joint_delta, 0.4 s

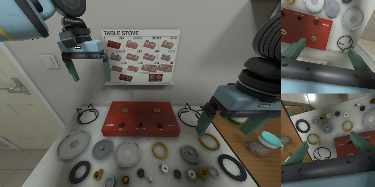R joints 153 53 -90 126 -61 98 -105, 375 -214 282, 0 0 -100, 0 100 0, 110. L joints 155 29 -100 79 116 -101 50, 552 177 343, 0 0 -100, 0 100 0, 110. Torso joints 314. Base. Head 0 36. Camera 230 0 502, 81 0 -59, 0 -100 0

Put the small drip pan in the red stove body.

R490484494505488483530460 L491517500530492512505460 B500500500
